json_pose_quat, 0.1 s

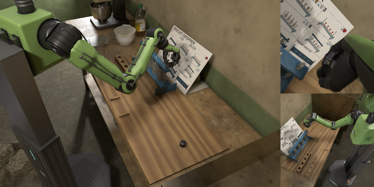R 581 -355 244, -6 -14 -99, 89 -45 0, 24, tips 15 28 124, 24 67 125, 7 67 125, -10 43 56. Base. Camera -378 -855 969, 60 45 -66, 60 -80 0
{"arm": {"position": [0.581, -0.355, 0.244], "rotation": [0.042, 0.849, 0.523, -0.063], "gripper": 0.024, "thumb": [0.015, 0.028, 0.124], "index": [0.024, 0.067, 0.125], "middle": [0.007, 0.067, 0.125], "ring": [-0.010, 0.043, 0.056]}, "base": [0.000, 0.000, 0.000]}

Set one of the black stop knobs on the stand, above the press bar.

{"arm": {"position": [0.595, -0.325, 0.253], "rotation": [0.042, 0.821, 0.567, -0.057], "gripper": 0.009, "thumb": [0.016, 0.044, 0.118], "index": [0.023, 0.059, 0.123], "middle": [0.006, 0.059, 0.122], "ring": [-0.010, 0.042, 0.056]}}
